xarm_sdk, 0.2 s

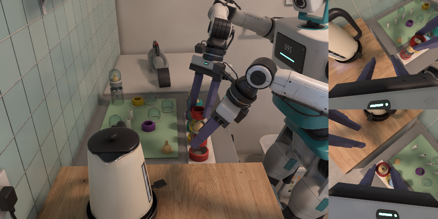R 505 138 185, 29 18 -94, 53 -85 0, 52. L 541 285 182, 47 -33 -82, -57 -82 0, 58. Base. Camera 738 1024 679, -12 -87 -47, -99 16 -4
right.set_servo_cartesian([504.7, 138.5, 185.0, 179.9, -19.7, 32.0])
right.set_gripper_position(347)
left.set_servo_cartesian([540.9, 285.0, 181.8, -179.9, -35.0, -35.0])
left.set_gripper_position(388)
base.move(0.0, 0.0, 0.0)

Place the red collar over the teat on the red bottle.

right.set_servo_cartesian([504.7, 138.5, 176.0, 179.9, -19.7, 32.0])
right.set_gripper_position(286)
left.set_servo_cartesian([540.8, 284.6, 181.9, -179.8, -35.0, -35.0])
